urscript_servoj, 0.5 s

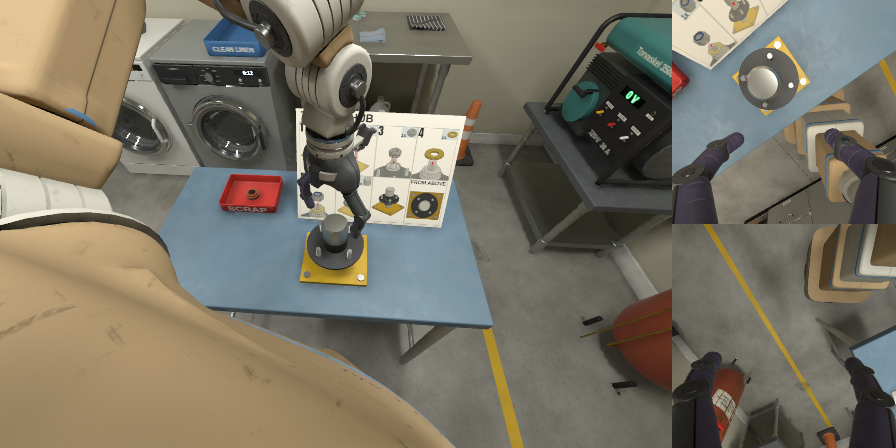R joints -12 131 18 118 -69 35 45, 298 -434 335, 0 0 -100, 0 100 0, 126, tips 0 -74 146, 0 74 147. L joints 123 31 -108 130 -72 21 -86, 297 211 266, 0 0 -100, -6 -100 0, 85, tips 0 51 146, 0 -50 146. Torso joints 567. Base. Head 36 54. Camera 74 42 629, 48 34 -81, 58 -81 0
servoj([-0.2176, 2.2915, 0.3068, 2.0508, -1.2071, 0.6127, 0.7940]) # right
rq_move(0) # right
set_thumb([0.000, -0.074, 0.146]) # right
set_index([0.000, 0.074, 0.147]) # right
servoj([2.1464, 0.5437, -1.8864, 2.2708, -1.2511, 0.3594, -1.4927]) # left
rq_move(83) # left
set_thumb([0.000, 0.051, 0.146]) # left
set_index([0.000, -0.050, 0.146]) # left
set_torso([0.567])
set_base([0.000, 0.000, 0.0000])
set_head([0.6215, 0.9428])

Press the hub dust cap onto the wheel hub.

halt
